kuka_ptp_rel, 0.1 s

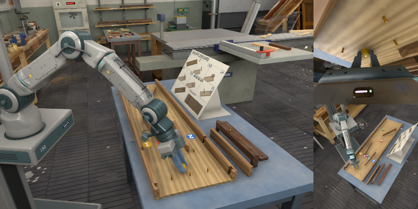R joints 3 51 -13 81 22 23 -15, 749 -139 875, 43 -10 -90, 20 98 -1, 25. Torso joints 519. Base. Camera 761 -797 1419, -13 90 -42, 99 13 -3

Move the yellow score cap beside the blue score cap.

PTP_REL {A1 -0.28, A2 -0.95, A3 -0.19, A4 0.35, A5 -0.24, A6 0.58, A7 0.07}
GRIP(1.4)
